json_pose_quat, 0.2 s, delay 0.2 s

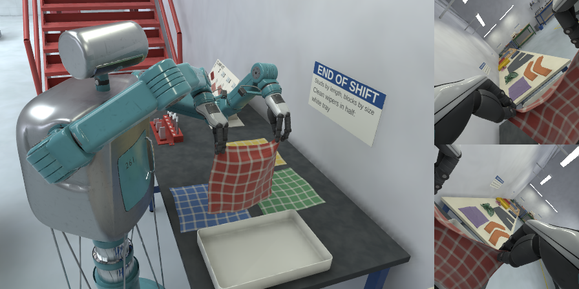R 391 31 332, 14 -21 -97, 55 -79 26, 0, tips 16 39 125, 21 50 126, 4 48 126. L 556 148 332, 15 -20 -97, -56 79 -25, 0, tips 16 -39 125, 24 -48 125, 4 -47 126. Base. Camera 554 -820 834, -17 85 -49, 98 21 2
{"right": {"position": [0.391, 0.031, 0.332], "rotation": [0.124, 0.946, 0.298, 0.037], "gripper": 0.000, "thumb": [0.016, 0.039, 0.125], "index": [0.021, 0.050, 0.126], "middle": [0.004, 0.048, 0.126]}, "left": {"position": [0.556, 0.148, 0.332], "rotation": [0.040, -0.299, 0.946, -0.119], "gripper": 0.000, "thumb": [0.016, -0.039, 0.125], "index": [0.024, -0.048, 0.125], "middle": [0.004, -0.047, 0.126]}, "base": [0.000, 0.000, 0.000]}

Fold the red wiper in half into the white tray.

{"right": {"position": [0.389, 0.032, 0.333], "rotation": [0.125, 0.946, 0.298, 0.038], "thumb": [0.017, 0.058, 0.118], "index": [0.020, 0.038, 0.121], "middle": [0.005, 0.042, 0.123]}, "left": {"position": [0.554, 0.149, 0.333], "rotation": [0.041, -0.299, 0.946, -0.121], "thumb": [0.017, -0.057, 0.118], "index": [0.019, -0.037, 0.121], "middle": [0.004, -0.042, 0.122]}, "base": [0.031, -0.025, -0.061]}
